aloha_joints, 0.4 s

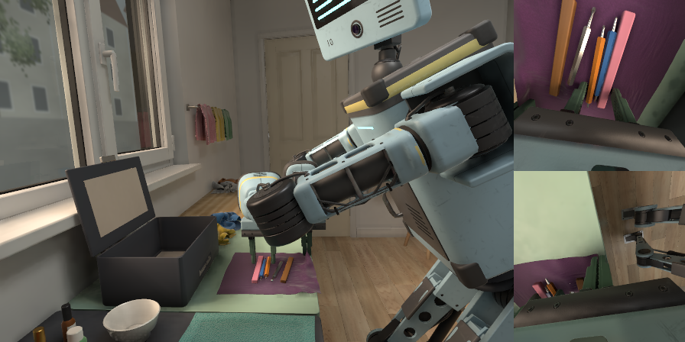R joints 86 33 -91 129 59 -92 5, 313 -100 17, 0 0 -100, -100 -1 0, 2. L joints 91 6 -86 88 65 -90 -9, 438 -42 17, 0 0 -100, 100 0 0, 45. Torso joints 409. Base. Camera 332 792 389, 13 -98 -14, -99 -13 -5
[1.589, 0.103, -1.509, 1.535, 1.133, -1.572, -0.152, 0.41, 1.495, 0.576, -1.592, 2.247, 1.021, -1.611, 0.089, 0.02, 0.409, 0.000, 0.000, 0.000]

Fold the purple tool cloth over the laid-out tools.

[1.599, 0.106, -1.500, 1.550, 1.142, -1.586, -0.146, 0.41, 1.494, 0.576, -1.592, 2.247, 1.021, -1.611, 0.089, 0.00, 0.409, 0.000, 0.000, 0.000]
